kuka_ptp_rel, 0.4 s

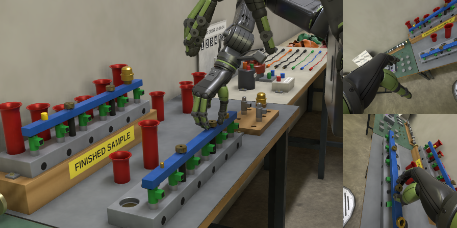R joints 117 34 -119 129 66 -43 61, 379 -29 128, -1 -1 -100, 68 73 -1, 32, tips 15 23 125, 23 70 126, 7 71 126, -9 39 64, -22 39 59. L joints 123 86 -58 118 104 -114 35, 282 382 395, 0 0 -100, -100 0 0, 96, tips 15 12 123, 21 -106 124, 4 -106 125, -13 -107 122, -28 -104 102. Torso joints 415. Base. Camera 197 1099 519, 24 -92 -30, -97 -24 -4

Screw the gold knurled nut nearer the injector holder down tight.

R: PTP_REL {A1 -3.96, A2 2.75, A3 2.38, A4 -7.97, A5 30.77, A6 6.01, A7 -52.83}
R: SET_ring({ring_x -1.0, ring_y 0.9, ring_z 1.5})
L: PTP_REL {A1 -0.06, A2 -0.02, A3 -0.04, A4 0.23, A5 0.01, A6 0.11, A7 0.20}
SET_torso({t1 1.0})
